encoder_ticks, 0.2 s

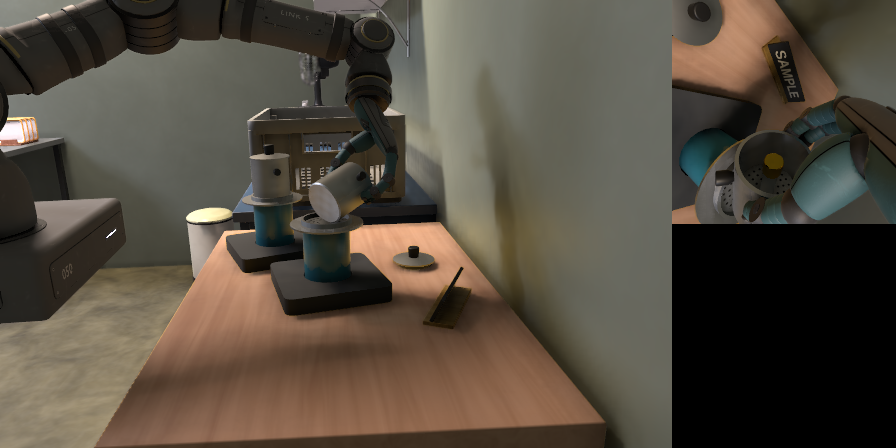R joints -39 61 -46 57 4 85 31, 526 47 139, -64 -26 -72, 68 -64 -36, 52, tips 13 8 104, 18 72 105, 3 73 105. Torso joints 525. Base. Camera 457 -654 282, 7 96 -27, 100 -8 -3
1607,2743,1524,2697,2092,3010,2396,52,13,8,104,18,72,105,3,73,105,525,0,0,2048

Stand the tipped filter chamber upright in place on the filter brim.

1575,2688,1494,2769,2111,2963,2405,37,14,27,102,18,60,104,4,65,104,526,0,0,2048
